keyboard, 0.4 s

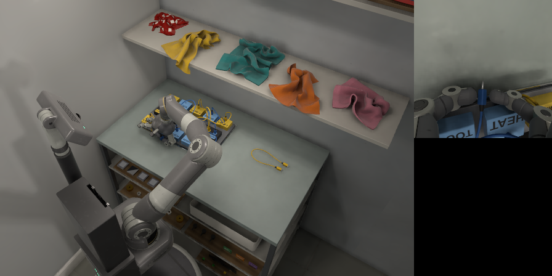R -229 1371 1230, -22 97 14, -75 -26 61, 19, tips 0 -22 158, 30 124 157, 0 20 160, -30 125 157. Base. Camera 1381, 0 74 67, 100 0 0

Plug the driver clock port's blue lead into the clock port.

> d1 r2 w1 k1 x13 thumb 0 5 -1 middle 0 -5 0
